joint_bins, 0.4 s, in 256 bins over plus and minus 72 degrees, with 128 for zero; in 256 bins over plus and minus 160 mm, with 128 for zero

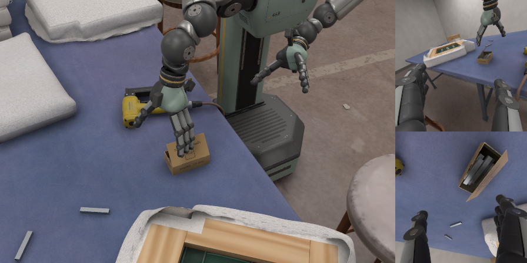R joints -25 146 -15 74 -49 44 76, 513 -682 114, 9 -27 -96, 87 48 -5, 126, tips 0 -76 145, 23 74 147, 0 74 146, -23 74 147. L joints 122 -3 -116 113 -3 -49 -156, 481 -299 125, 56 -81 -16, -81 -50 -32, 126, tips 0 76 145, 23 -74 147, 0 -74 147, -23 -74 147. Torso joints 457. Camera 1179 -935 812, -63 34 -70, 47 88 0

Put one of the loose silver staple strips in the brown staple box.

160 114 132 160 118 74 89 255 128 128 128 128 128 128 128 128 128 128 128 128 128 128 128 128 128 128 128 255 128 128 128 128 128 128 128 128 128 128 128 128 128
